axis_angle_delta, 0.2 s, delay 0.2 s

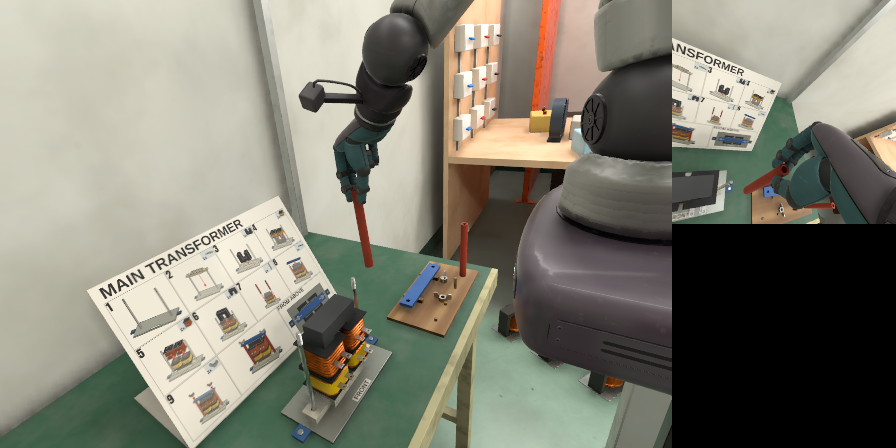R 417 -10 333, -1 1 -100, 85 -52 -1, 7, tips 14 32 124, 24 54 126, 6 54 125, -10 43 56, -22 42 51. Base. Camera 111 461 539, 55 -73 -42, -82 -55 -12

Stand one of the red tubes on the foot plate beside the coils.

position: 1.0 2.9 -0.4; rotation: 0.02 0.03 1.00 1.6; gripper: 0.0; thumb: 0.2 0.5 -0.1; index: -0.2 -0.7 -0.3; middle: 0.0 -0.2 -0.1; ring: 0.0 0.0 0.0; little: 0.0 0.0 0.0
base: 0.0 0.0 0.0
